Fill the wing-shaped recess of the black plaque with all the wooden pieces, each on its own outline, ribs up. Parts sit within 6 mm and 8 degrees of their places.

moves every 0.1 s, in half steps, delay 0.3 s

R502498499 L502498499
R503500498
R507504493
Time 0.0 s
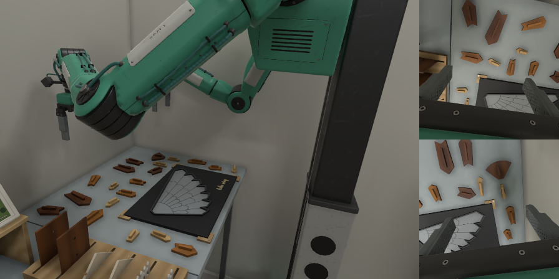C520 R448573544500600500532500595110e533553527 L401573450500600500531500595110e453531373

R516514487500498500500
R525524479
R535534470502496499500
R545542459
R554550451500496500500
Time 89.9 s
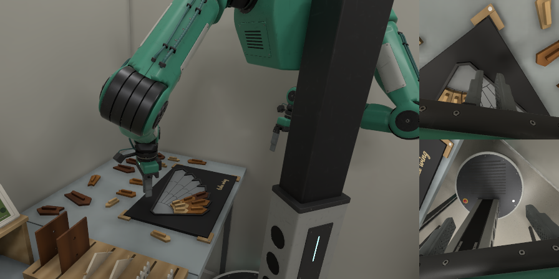C520 R577598499487599492587515547110e641542430 L445623449500600500458500591019e460524369

L380498481501520502500e432462523
L381496482499520503500
L378496482498520501500
L381496482500520500500
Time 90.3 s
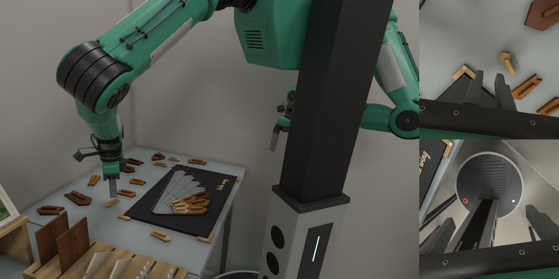C520 R577598499487599492587515547110e641542430 L419623445501600501473500596019e444515372

L383498481500520500500
L390502481501520502500
L402510485499518503500
L427518488498512501500
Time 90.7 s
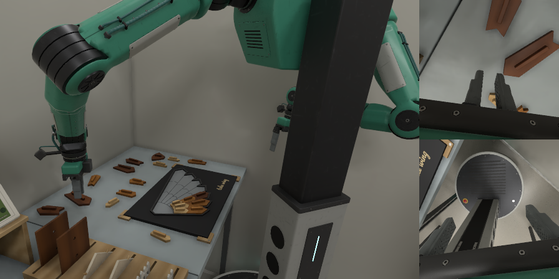C520 R577598499487599492587515547110e641542430 L393623441501600500488500599019e433511380

L452524493500508500500
L478522495
hold
hold
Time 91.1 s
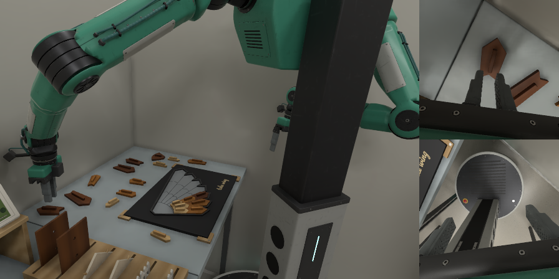C520 R577598499487599492587515547110e641542430 L375628438501600501498499600019e429515388

hold
hold
L498502504498502501500
L494506506
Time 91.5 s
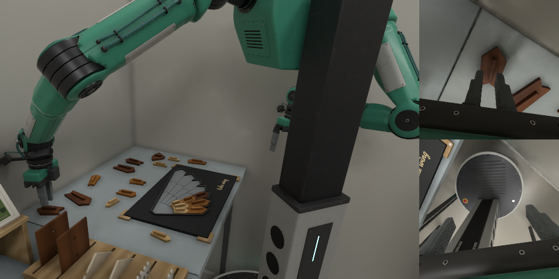C520 R577598499487599492587515547110e641542430 L374628438501600501498499600019e430517389

L494514509500502500500
L495520508500502500500
L501524504500502500500
L501520502
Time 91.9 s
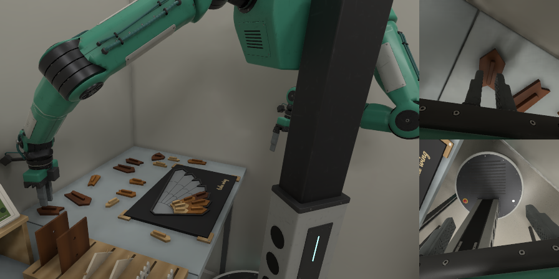C520 R577598499487599492587515547110e641542430 L373631439500600500500500600019e429519391

L503514501
L502508499
L503502501
hold
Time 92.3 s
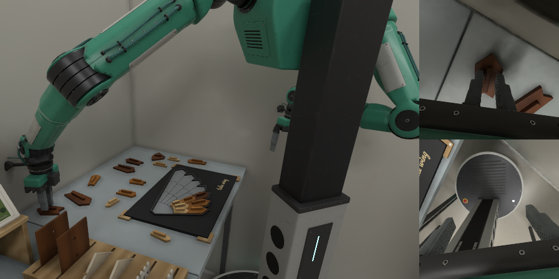C520 R577598499487599492587515547110e641542430 L373635439501600500500500600019e430522395

L503498501500500500481
hold
hold
hold
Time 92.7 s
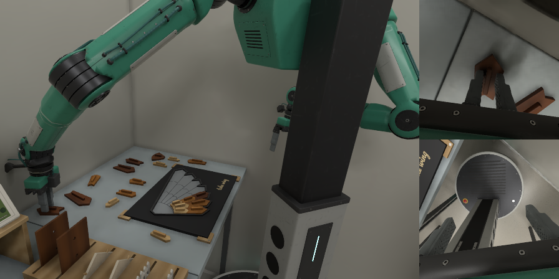C520 R577598499487599492587515547110e641542430 L373635440501600500500500600007e431523395

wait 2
L502480499500500500506
L503464501500502500500
L512452504500510500500
L526450507500524500500
L549456516500546500500
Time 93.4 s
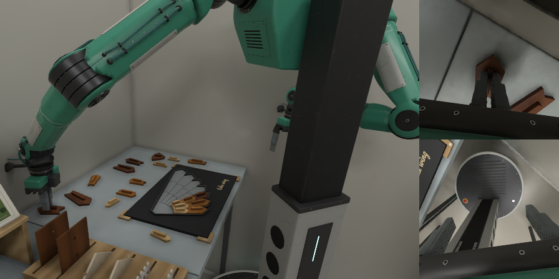C520 R577598499487599492587515547110e641542430 L373632440500600500501500600007e430520393

L570468523500566500500
L593482532500582500500e485458481
L608492537500590500500
L614498540501590497500
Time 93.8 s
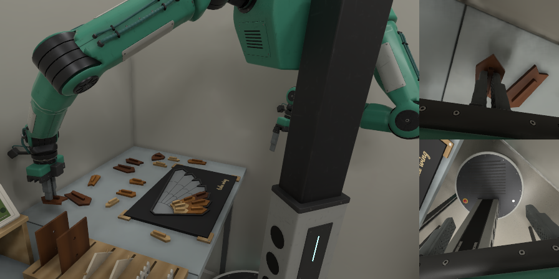C520 R577598499487599492587515547110e641542430 L382623443500600500532500595007e427510386

L614498540501586497500
L616500539500580500500
L616498539500576500500
L614498540499572498500
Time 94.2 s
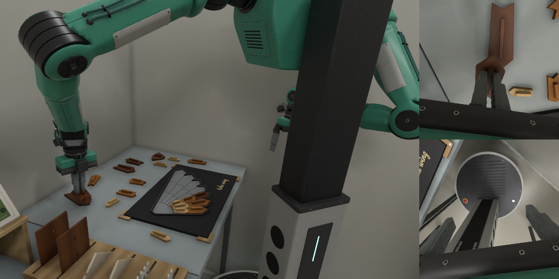C520 R577598499487599492587515547110e641542430 L403623450500600500578500562007e425505385

L614498540499568498500
L617500540500564500500
L619500539500558500500
L616498539501554497500
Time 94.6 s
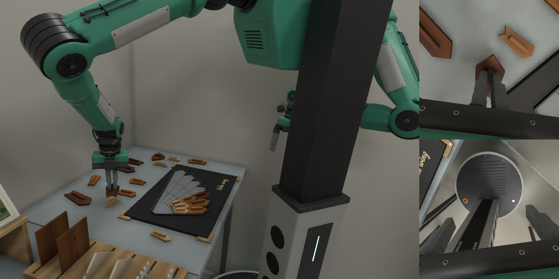C520 R577598499487599492587515547110e641542430 L427623458500600499599500511007e425509388

L616498539501550497500
L616500539500546500500
L618500538500540500500
L616498539500536500500
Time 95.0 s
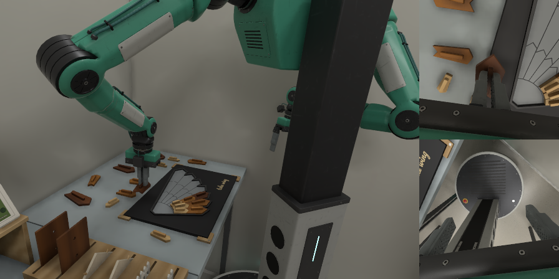C520 R577598499487599492587515547110e641542430 L452623466500600500595500469007e430520392

L616498539499532498500
L603504533500524500500
L587510527500518500500
L560518518500512500500
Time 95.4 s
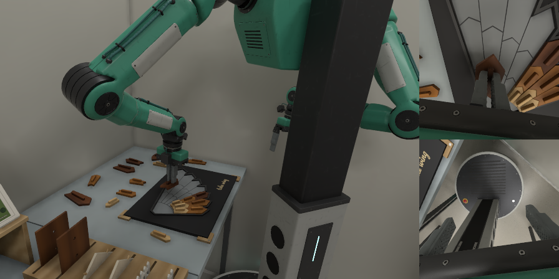C520 R577598499487599492587515547110e641542430 L476623474500600500582500443007e439534399

L538524511
L518516505
hold
hold
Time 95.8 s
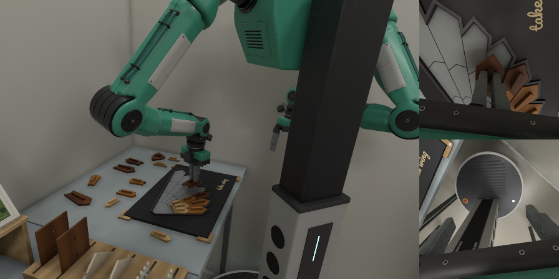C520 R577598499487599492587515547110e641542430 L492626480500600500574500433007e448543405

hold
L504502495
L506506491
L505508492
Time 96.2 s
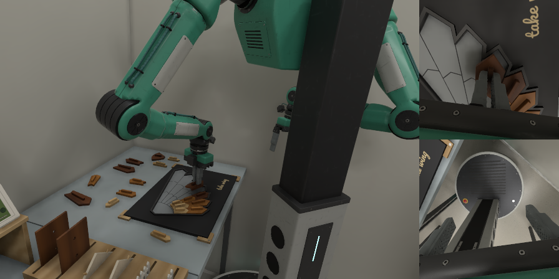C520 R577598499487599492587515547110e641542430 L493627480500600500575500433007e448543405

L502510496
L502512499
L503512501
L507508503
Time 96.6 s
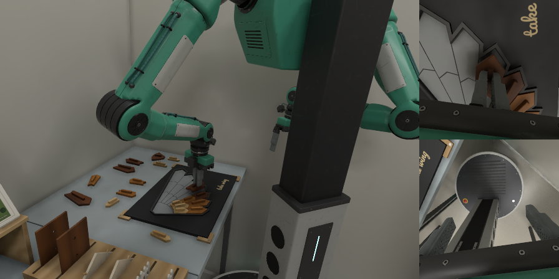C520 R577598499487599492587515547110e641542430 L494630479500600500575500433007e449543404

L509504503
L507504503
L503504501
hold
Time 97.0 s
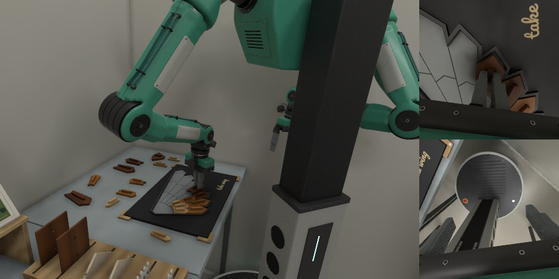C520 R577598499487599492587515547110e641542430 L495631479500600500575500433007e450544405

hold
hold
L500500500500500500510
L500500500500500500504
L500492500
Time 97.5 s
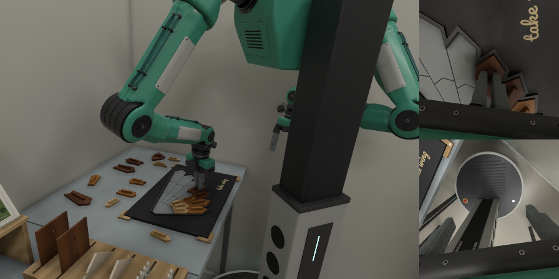C520 R577598499487599492587515547110e641542430 L495632479500600500575500433007e451545405

L502476499
L496462501500494500500
L485454503500486500500
L468462506500468500500
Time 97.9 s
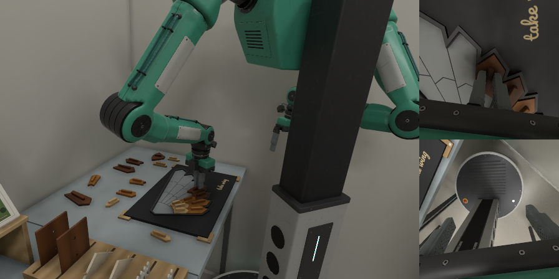C520 R577598499487599492587515547110e641542430 L495630479500600500575500433011e450544405

L447480511500448500500
L428496514498430501508
L411500518498414501500e520500475
L403500520500408500500
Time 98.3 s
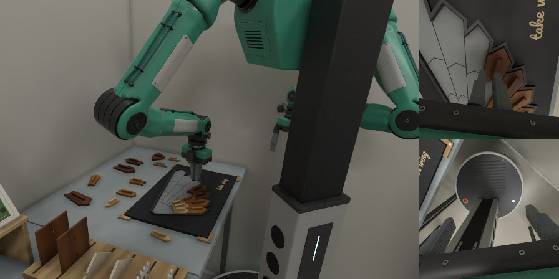C520 R577598499487599492587515547110e641542430 L488623481500600500588500452011e448542402

L399500521501406502500
L400500522501406502500
L403498520498406501500
L402498521498406501500
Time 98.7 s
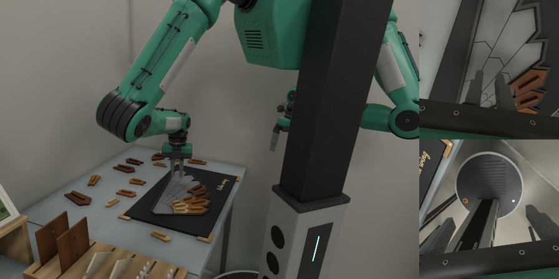C520 R577598499487599492587515547110e641542430 L464623485500600500597500525019e453542398

L402500521501408502500
L409504519501414502500
L420508516498424501500
L439514513498444501500
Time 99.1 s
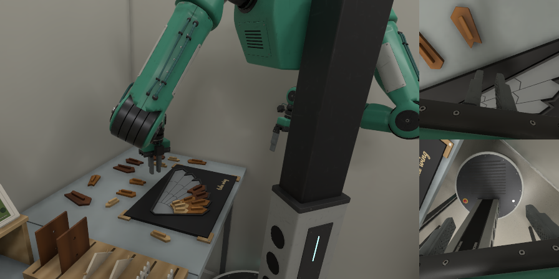C520 R577598499487599492587515547110e641542430 L446623489501600500565499576019e459547400

L461522509499468503500
L480522506501484502500
L492510503
hold
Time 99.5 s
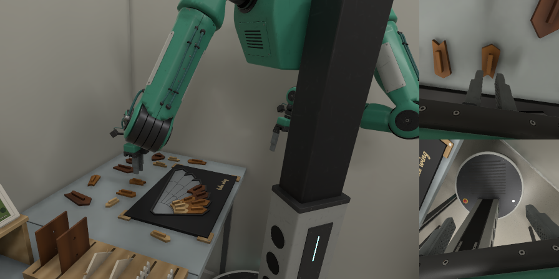C520 R577598499487599492587515547110e641542430 L431626492501600500528500596019e463551408

hold
hold
L503512501500502500500
L501526502500504500500
L501532502
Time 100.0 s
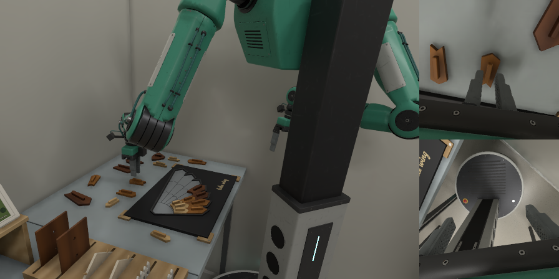C520 R577598499487599492587515547110e641542430 L430628492501600500525500597019e463552409

L503526501
L504516499
L502504499
hold
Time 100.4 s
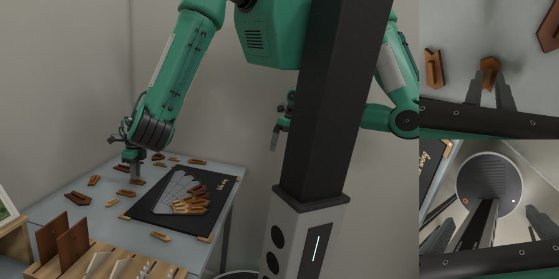C520 R577598499487599492587515547110e641542430 L430634493501600500527500596019e464553411

L502496499501500502481
L502498499
hold
hold
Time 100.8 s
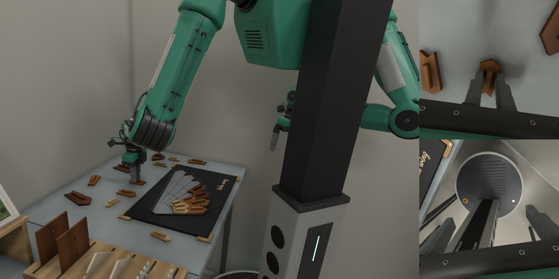C520 R577598499487599492587515547110e641542430 L430635493501600500527500596019e464553411

hold
hold
L502482499498500501506
L503466501498502501500
L509454496500510500500
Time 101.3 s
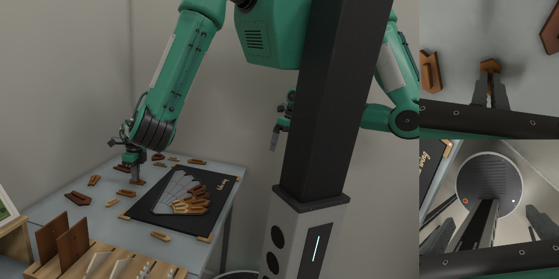C520 R577598499487599492587515547110e641542430 L430634493500600500527500596007e464553411

L520452490502522499500
L537460480500542500500
L552472473500562500500
L568486465500578500500
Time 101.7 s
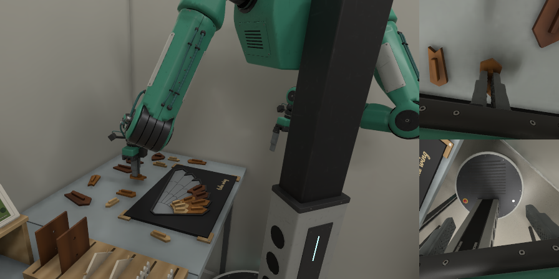C520 R577598499487599492587515547110e641542430 L433625491500600501538500592007e462551406

L577494461499588498500
L584498457499592498500
L582498458500592500500
L585498459500594500500
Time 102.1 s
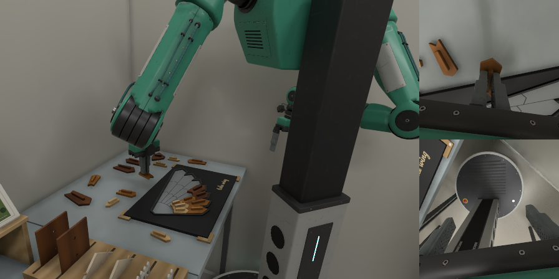C520 R577598499487599492587515547110e641542430 L448623484500600500583500555007e456543397

L584498460499592498500
L584500460499592498500
L582500461499592498500
L574504463500582500500
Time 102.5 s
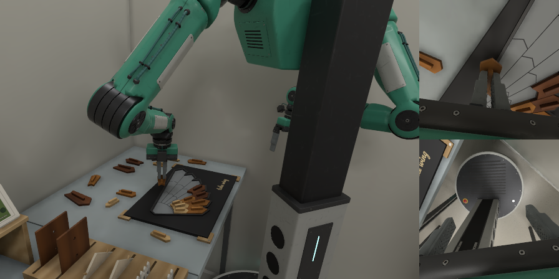C520 R577598499487599492587515547110e641542430 L466623475500600500599500490007e448536392

L561510469500566500500
L545518478501544497500
L528522489499524498500
L516516495
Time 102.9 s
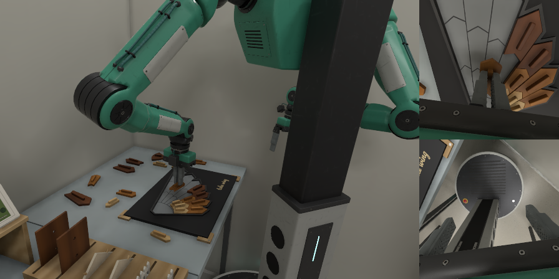C520 R577598499487599492587515547110e641542430 L481625468500600500579500438007e443533392

L506506498500502500500
hold
hold
L500506500
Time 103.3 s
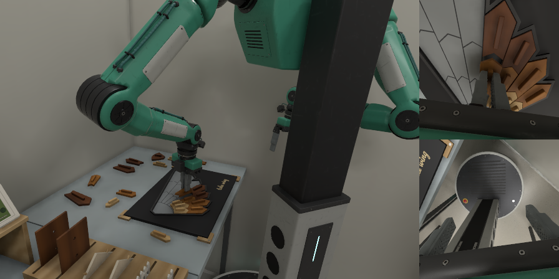C520 R577598499487599492587515547110e641542430 L483627467500600500574500433007e444534393

L501512502
L501514502
L501514502
L507510503
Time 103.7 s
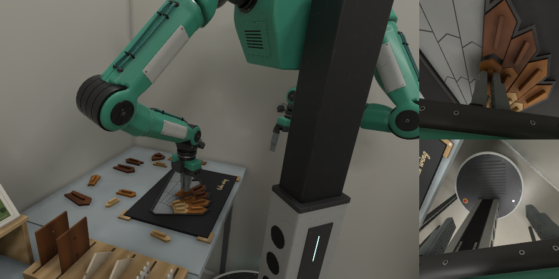C520 R577598499487599492587515547110e641542430 L483629467500600500574500433007e444534394

L509504503
L507502503
L504504502
hold
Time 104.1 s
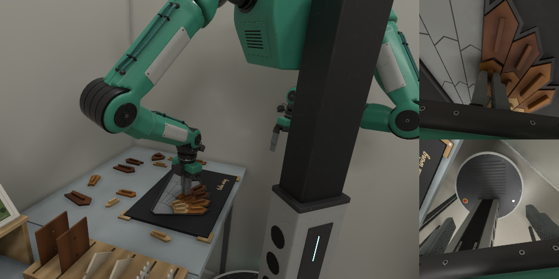C520 R577598499487599492587515547110e641542430 L484631467500600500574499433007e445536394

hold
hold
L500498500500500500510
L500498500500500500504
L502492499
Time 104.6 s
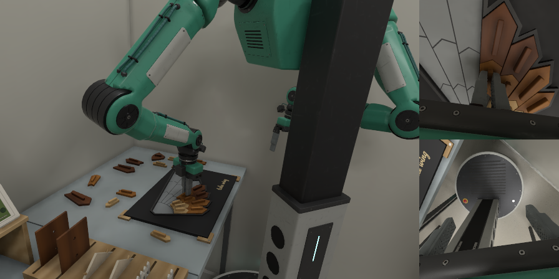C520 R577598499487599492587515547110e641542430 L484632467500600500574500433007e446536395

L502478499
L494464499
L483454497
L460462490500498500500
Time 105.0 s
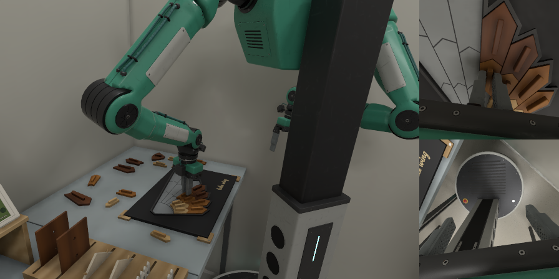C520 R577598499487599492587515547110e641542430 L484630467500600500574500433011e445535394

L434480483500494500500
L411496477500492500508
L390500471500492500500
L381498468500492500500
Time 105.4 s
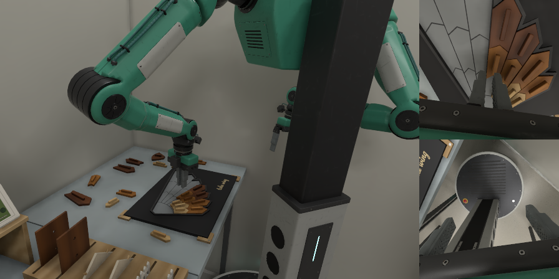C520 R577598499487599492587515547110e641542430 L473623465500600500576500435011e438527392

L375496470501490502500
L377498468501490502500
L379498469500492500500
L385500470500492500500
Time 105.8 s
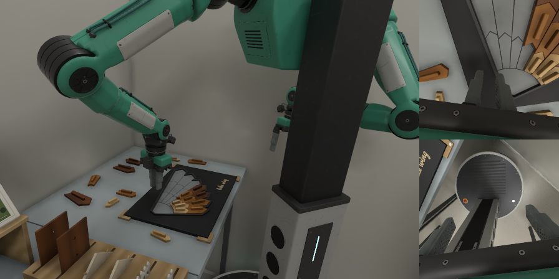C520 R577598499487599492587515547110e641542430 L451623459500600500579500439019e425512390

L400508475501492502500
L425516480
L451522487498498501500
L476520492
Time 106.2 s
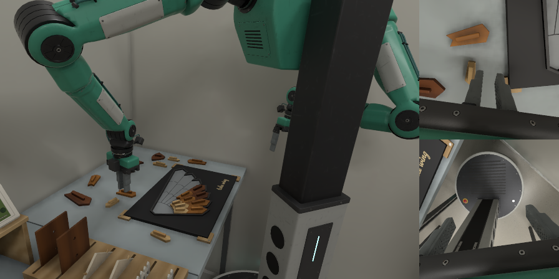C520 R577598499487599492587515547110e641542430 L427624453500600500583500444019e417500392

hold
L501500497
L502498499
hold
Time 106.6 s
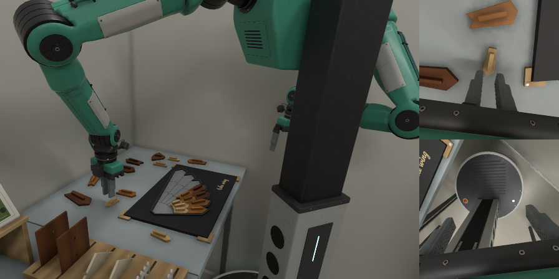C520 R577598499487599492587515547110e641542430 L419628451500600500584499445019e417501393

L503508501
L504522499500502500500
L504532499
L503530501
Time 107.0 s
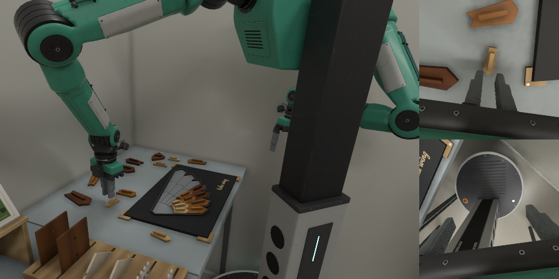C520 R577598499487599492587515547110e641542430 L419629451500600499584500445019e418502393

L503522501
L503510501
hold
hold
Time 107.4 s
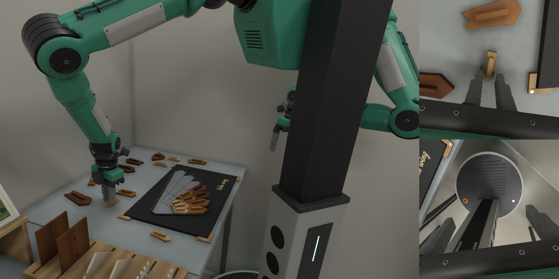C520 R577598499487599492587515547110e641542430 L420635451500600499583499444019e421508394

L502498499500502500496
hold
hold
L501496502500500500496
hold
